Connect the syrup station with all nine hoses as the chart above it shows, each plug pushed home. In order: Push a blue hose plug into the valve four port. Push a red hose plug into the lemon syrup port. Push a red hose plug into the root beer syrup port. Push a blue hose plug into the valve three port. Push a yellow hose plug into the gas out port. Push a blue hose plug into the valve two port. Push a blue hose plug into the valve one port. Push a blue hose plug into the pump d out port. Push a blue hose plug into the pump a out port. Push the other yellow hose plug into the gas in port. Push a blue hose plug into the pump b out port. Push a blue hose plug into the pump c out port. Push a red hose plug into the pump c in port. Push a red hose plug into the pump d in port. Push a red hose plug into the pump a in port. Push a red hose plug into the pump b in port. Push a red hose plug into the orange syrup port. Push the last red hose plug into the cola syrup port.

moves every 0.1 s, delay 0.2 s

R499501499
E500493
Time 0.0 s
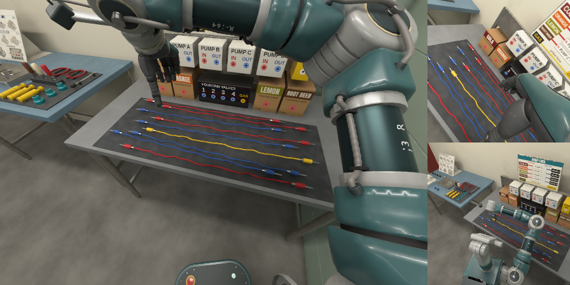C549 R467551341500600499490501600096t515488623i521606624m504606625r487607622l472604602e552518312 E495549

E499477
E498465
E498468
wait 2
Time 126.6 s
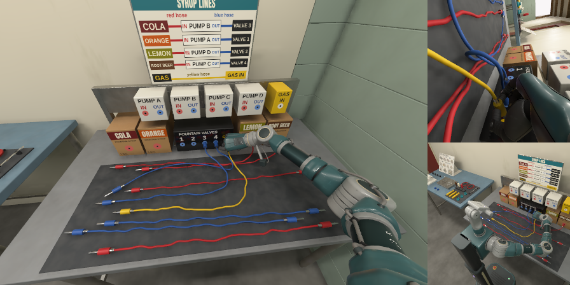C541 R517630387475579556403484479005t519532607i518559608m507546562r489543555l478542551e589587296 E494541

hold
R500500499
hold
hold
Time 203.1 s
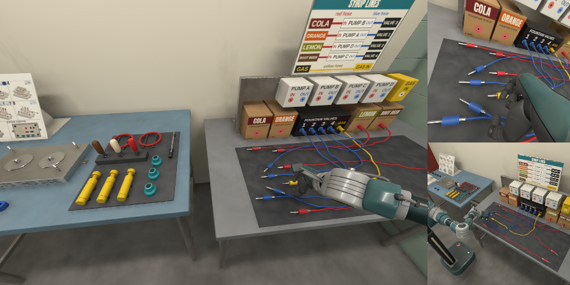C541 R571625327477597510540500591017t517525607i517569608m506544574r490540566l478539560e626549242 E494541

hold
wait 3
R500500500
hold
hold
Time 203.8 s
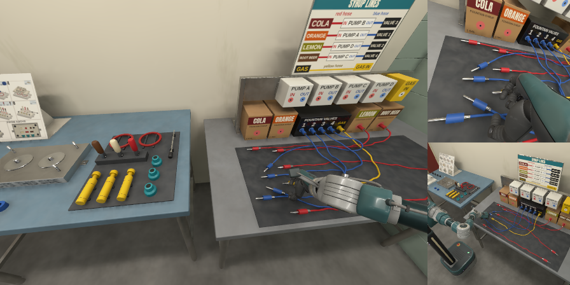C541 R571626327476597511540500591017t517525607i517569608m506544574r490540566l478539560e626550242 E494541

hold
R491513508496502502500
R483525515493504503500
R483532514494503503500
R491528506497502501500
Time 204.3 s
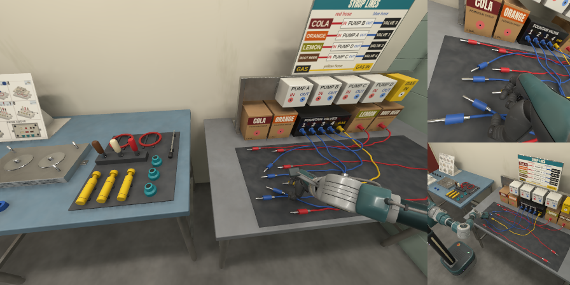C541 R569629330475596508542504591017t517525607i517569608m506544574r490540566l478539560e625558248 E494541

R497518500
R498507499
hold
hold
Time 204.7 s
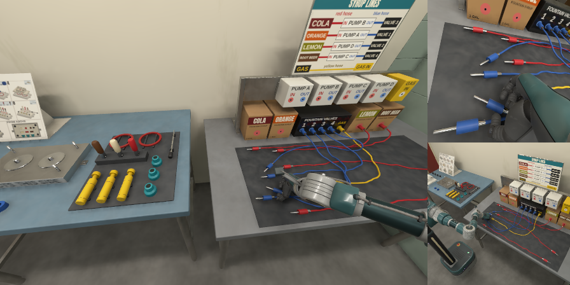C541 R566638332473596504544509589016t517525607i517569608m506544574r490540566l478539560e624565251 E494541

Rt501500500
R499502500
R499504500
R499505499
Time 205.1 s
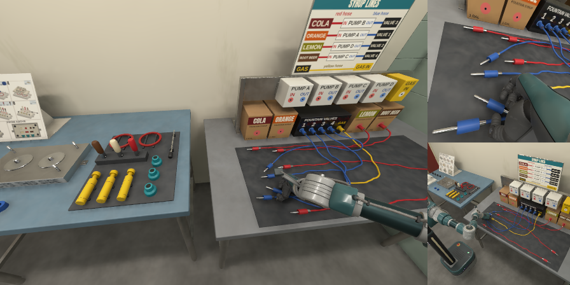C541 R566638332473596504544509589016t517525607i517569608m506544574r490540566l478539560e624565251 E494541

R499500499
R500500499
hold
hold
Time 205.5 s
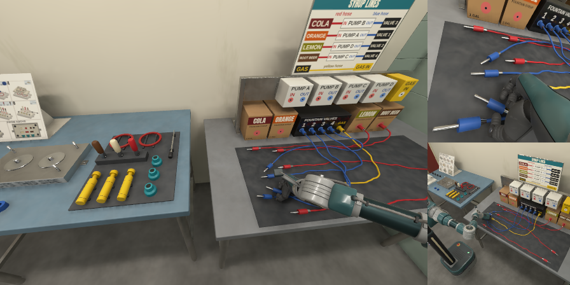C541 R566639332473596504544509589016t517525606i517569608m506544574r490540566l478539560e624566251 E494541

Rt500499500
Ri500501500
hold
R500500499
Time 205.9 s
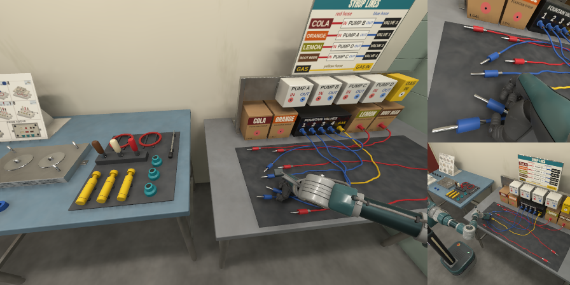C541 R566639332473596504544509589016t517525606i517569608m506544574r490540566l478539560e624566251 E494541

Ri500500499
R499499500
hold
hold
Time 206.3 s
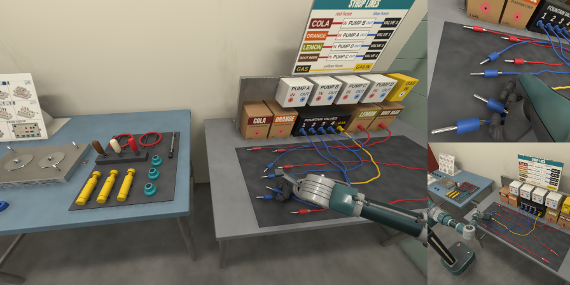C541 R566639332473596504544509589017t517525606i517569607m506544575r490540566l478539560e624565251 E494541

Rt500499501i500500501
hold
R499501499
R498501498
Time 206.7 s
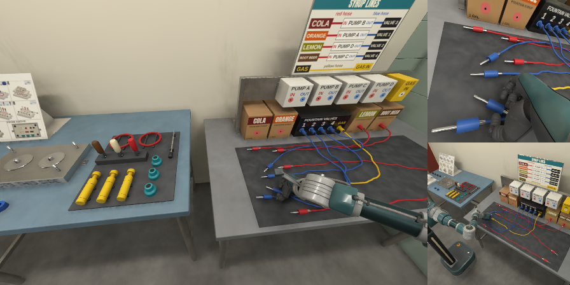C541 R566638332473596504544509589017t517524607i517569608m506544575r490540566l478539560e624565251 E494541

hold
Rt499500500
hold
hold
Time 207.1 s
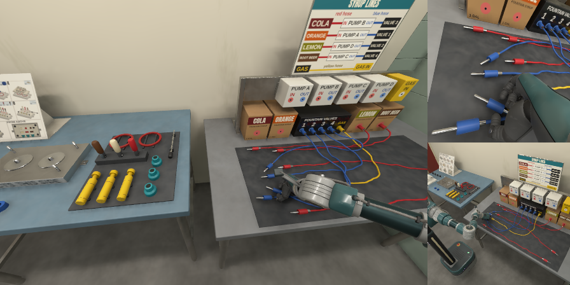C541 R566639332473596504544509589017t517524607i517569608m506544575r490540566l478539560e624565251 E494541

Rt501503500i500496500
Rt501505500i500495500
Ri500495500
Ri501495500
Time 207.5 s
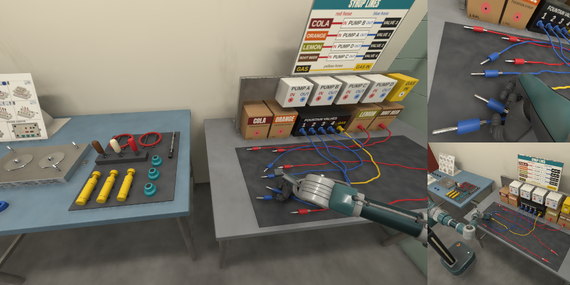C541 R566639332473596504544509589015t517526606i517567608m506544575r490540566l478539560e624565251 E494541

Rt500502500i501495500
Rt500502500i501494500
Rt500503500i501494500
Rt500504500i501494500
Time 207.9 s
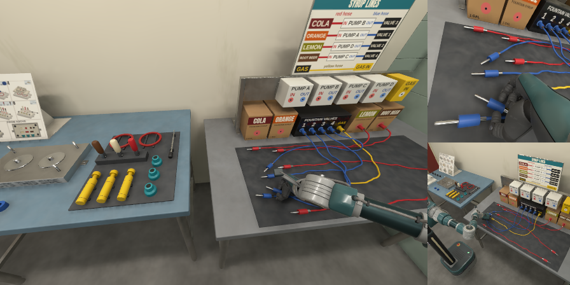C541 R566639332473596504544509589008t518529607i518561608m506544574r490540566l478539560e624565251 E494541

Rt500505498i501494497m500500499
Rt501516492i502486491m500500497r500500498l501501498
Rt502524486i504479484r500500497
Rt502526484i504477482m500500497l501501497
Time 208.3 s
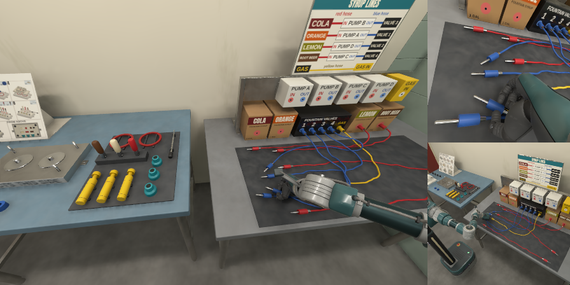C541 R566638332473596504544509589005t518530607i519558609m506544574r490540566l478539560e624565251 E494541

R499498500m500500497r500500497l501500497
R500490500i505476482m500500497r499500497
R500479500m500500497l500500498
R499470499t503525483m500500497r500500497l500500498
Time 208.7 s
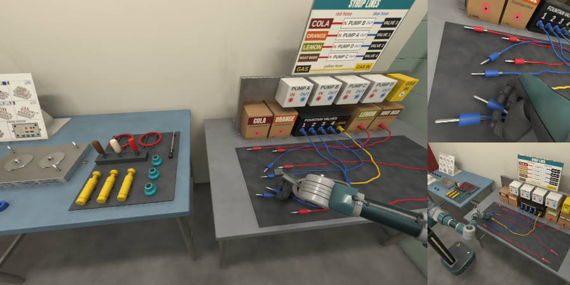C541 R566638332473596504544509589004t518532607i519558609m506544570r491540562l479540556e624565251 E494541

R498466498t502523485i505477483m500500497l500500498
R499463499t502519488i504481487m500500497r500501497l500501498
R499465499t501514491i503484490m500500497r500501497l500501498
R499478499t501512493i503486492m500500497l500501498
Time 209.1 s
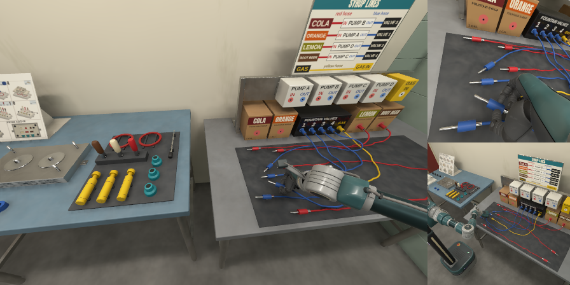C541 R566625332473596504544508589004t518532608i518558609m506544566r490540559l479540554e625559249 E494541

Rm500501498r500501498l500501498
hold
hold
Rr499502500
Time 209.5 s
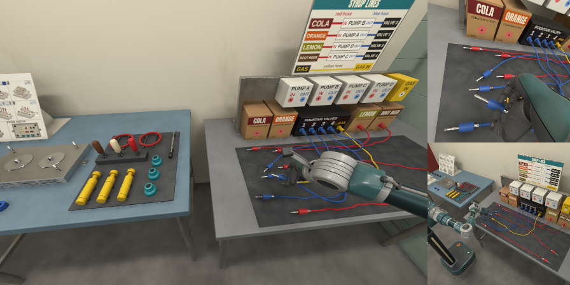C541 R566617332473596504544508589004t518532607i518558610m506545563r490542556l478541551e625557248 E494541

hold
hold
hold
hold
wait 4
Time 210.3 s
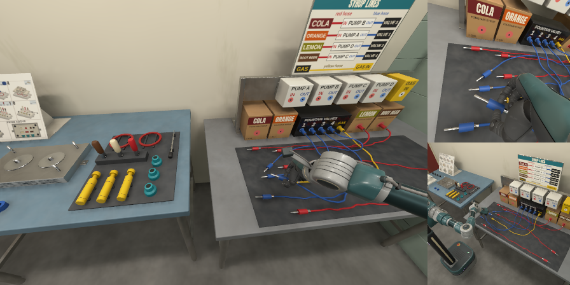C541 R566617332473596504544509589004t518532607i518558610m506545563r490543556l478541551e625557248 E494541

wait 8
Re501498499
hold
Re501498499
hold
Re501499499
Re500499499
Re501499498
Re500499498
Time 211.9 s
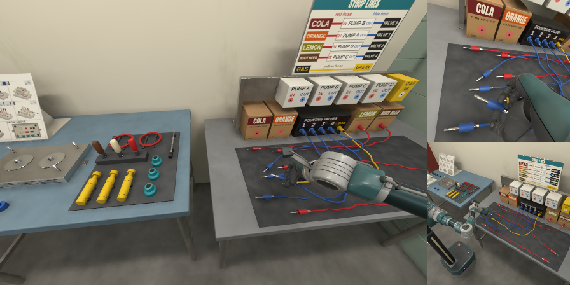C541 R566618332473596504544509589004t518532607i518558610m506545563r490543556l478541551e625557248 E494541

Re501498499
Re500498499
Re501499499
hold
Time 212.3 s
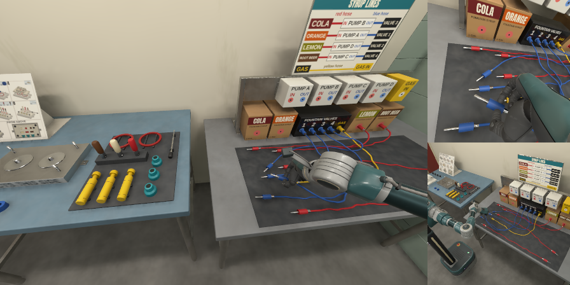C541 R566618332473596504544508589004t518532607i518558610m506545563r490543556l478541551e625557248 E494541

hold
hold
B500497500
B501493500
B501488500
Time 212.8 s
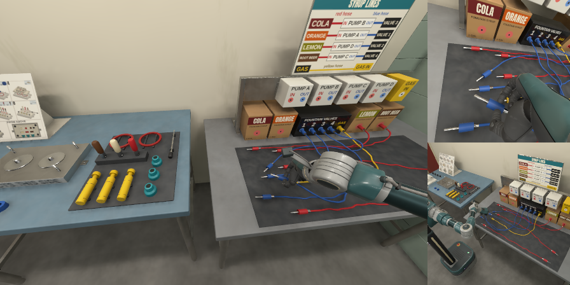C541 R566617332473596504544508589004t518532607i518558610m506545563r490543556l478541551e625557248 E494541

B501483500
B502479500
B502476500
B503473500
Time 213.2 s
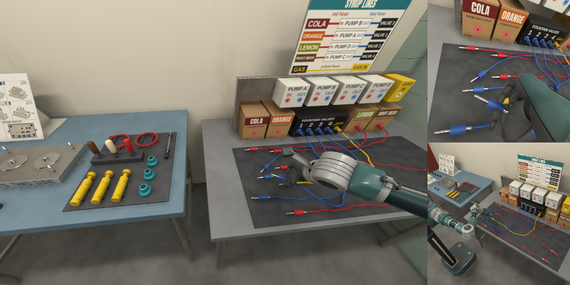C541 R566617332473596504544508589004t518532607i518558610m506545563r490543556l478541551e624557248 E494541

B503469500
B503466499
B503462499
B503459500
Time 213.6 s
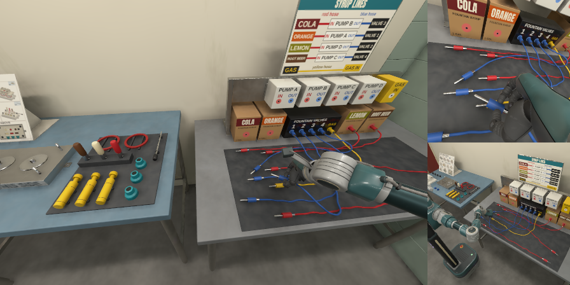C541 R566617332473596504544509589004t518532607i518558610m506545563r490543556l478541551e625557248 E494541

B504457500
B504455500
B504452500
B504450500
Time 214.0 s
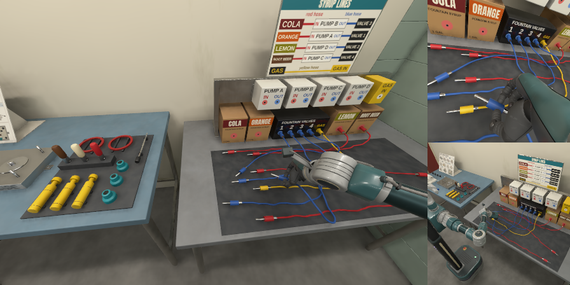C541 R566617332473596504544509589004t518532607i518558610m506545563r490543556l478541551e623557248 E494541

B504448500
B505447499
B505446500
B505446499
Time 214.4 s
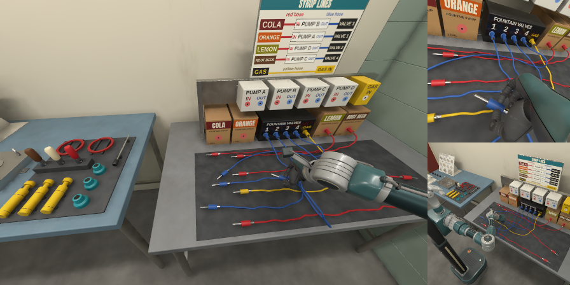C541 R566617332473596504544509589004t518532607i518558610m506545563r490543556l478541551e622557248 E494541

B505445500
B505445499
B504445500
B504446500
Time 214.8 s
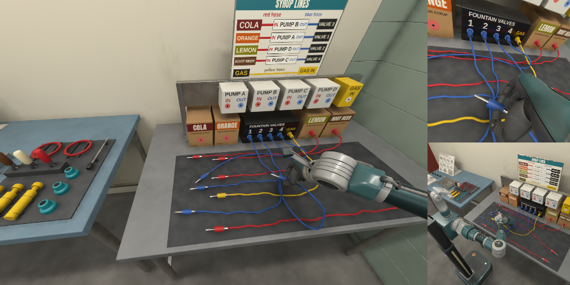C541 R566617332473596504544509589004t518532607i518558610m506545563r490543556l478541551e625557248 E494541

B505447500
B505448499
B504450500
B504451500
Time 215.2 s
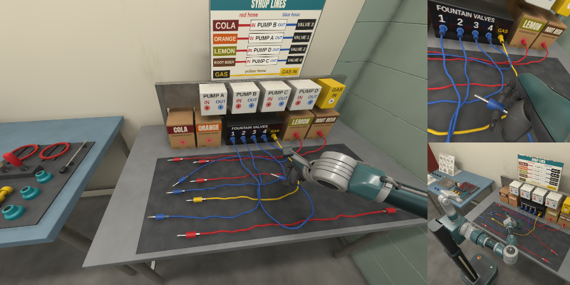C541 R566617332473596504544509589004t518532607i518558610m506545563r490543556l478541551e622557248 E494541

B504453500
B504456499
B504459500
B503462500
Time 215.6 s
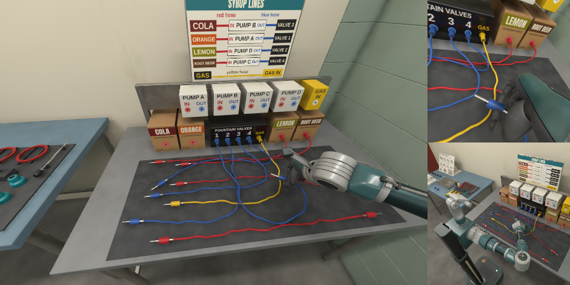C541 R565618332473596504544509589004t518532607i518558610m506545563r490543556l478541551e625557248 E494541

B503464500
B503468500
B503471500
B502475500
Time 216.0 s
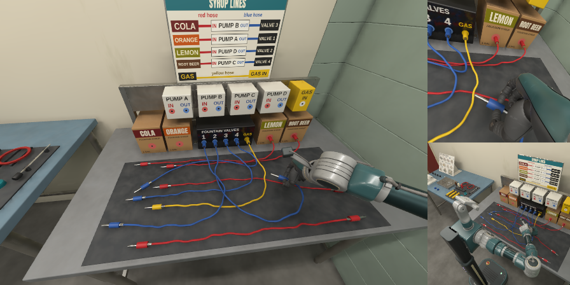C541 R565617332473596504544509589004t518532607i518558610m506545563r490543556l478541551e623557248 E494541

B502479500
B501483500
B501487500
B501491500
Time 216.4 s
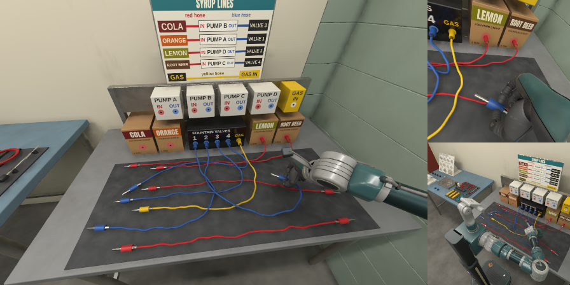C541 R565617332473596504544509589004t518532607i518558610m506545563r490543556l478541551e624557248 E494541

B501495500
hold
hold
hold
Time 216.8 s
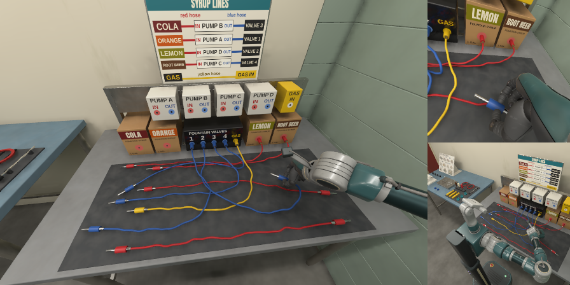C541 R565617332473596504544509589004t518532607i518558610m506545563r490543556l478541551e625557248 E494541

R499494505499505501500
R500487511498510502500
R499481517498515503500
R499479520497518504500
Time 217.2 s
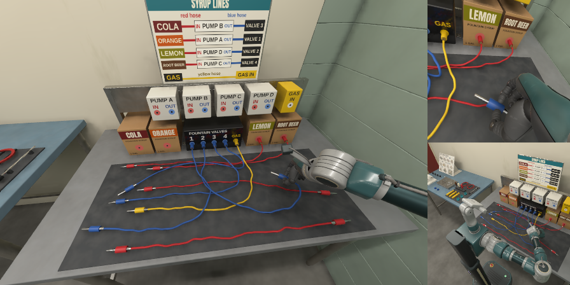C541 R566615334472596505550510586004t518532607i518558610m506545563r490543556l478541551e624560251 E494541

R498477521497519504500t500512494i503486491
R498477521497518504500t500513493i503484490
R498477521497518504500t500515492i504483489
R499477521496519504500t501517490i504481487
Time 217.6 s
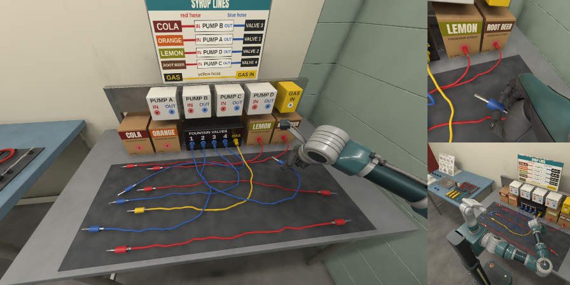C541 R565604345468594509572518567004t518532607i519558610m506545563r490543556l478541551e620569262 E494541

R499477520496519504500
R498476520497519504500t501518490i504480486
R498476520497519503500t501519489i504480485e480498533
R498477521497518503500e482487531
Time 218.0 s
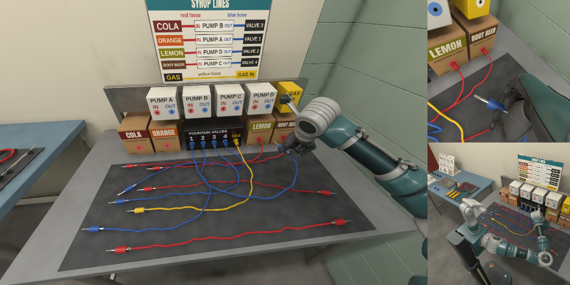C541 R565595353465593513585526546004t518532607i519558610m506545563r490543556l478541551e612574277 E494541

R498477522497518504500t502521488i504479484e484479528
R498478523497518504500t503523486i505477482e484476526
R497482529498516503500t503525484i506475480e481477526
R496488535499512502500i506475480e479478525
